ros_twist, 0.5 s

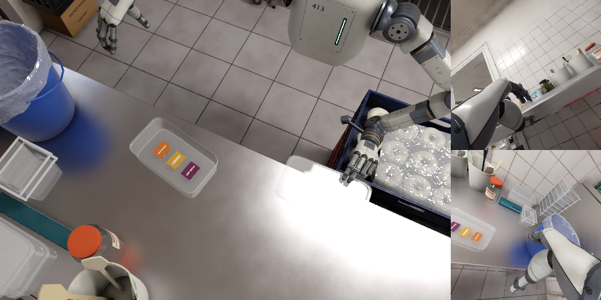R 415 -442 1185, 0 0 -100, 94 -34 0, 96, tips 15 -12 123, 21 106 124, 4 106 125, -13 107 122, -28 104 102. L 390 240 859, 91 -8 -40, -40 -1 -92, 31, tips 15 -24 124, 24 -69 126, 6 -70 125, -10 -40 67, -21 -39 60. Camera 872 107 1926, -34 -21 -92, -45 89 -4

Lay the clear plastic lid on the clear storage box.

right_twist: {linear: {x: 0.000, y: 0.000, z: 0.000}, angular: {x: 0.00, y: 0.00, z: 0.00}}
right_gripper: {position: 0.096}
right_thumb: {thumb_x: 0.000, thumb_y: 0.000, thumb_z: 0.000}
right_index: {index_x: 0.000, index_y: 0.000, index_z: 0.000}
right_middle: {middle_x: 0.000, middle_y: 0.000, middle_z: 0.000}
right_ring: {ring_x: 0.000, ring_y: 0.000, ring_z: 0.000}
right_little: {little_x: 0.000, little_y: 0.000, little_z: 0.000}
left_twist: {linear: {x: 0.033, y: -0.003, z: 0.001}, angular: {x: 0.00, y: 0.00, z: 0.01}}
left_gripper: {position: 0.014}
left_thumb: {thumb_x: 0.002, thumb_y: -0.014, thumb_z: -0.004}
left_index: {index_x: -0.002, index_y: 0.007, index_z: -0.003}
left_middle: {middle_x: 0.000, middle_y: 0.007, middle_z: -0.003}
left_ring: {ring_x: 0.002, ring_y: 0.000, ring_z: -0.003}
left_little: {little_x: 0.001, little_y: 0.000, little_z: -0.002}
